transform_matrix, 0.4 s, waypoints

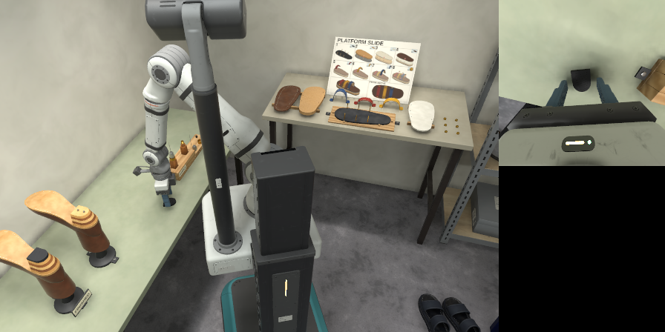R 273 358 28, 0 0 -100, 100 -8 0, 56. Base. Camera -762 141 1037, 75 -8 -66, -15 -99 -5
matrix: 0.077 0.997 0.004 0.273 0.997 -0.077 0.003 0.358 0.003 0.004 -1.000 0.028; gripper: 0.056
base: 0.000 0.000 0.000

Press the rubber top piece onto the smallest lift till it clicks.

matrix: 0.069 0.998 0.005 0.273 0.998 -0.069 0.003 0.358 0.003 0.005 -1.000 0.022; gripper: 0.050
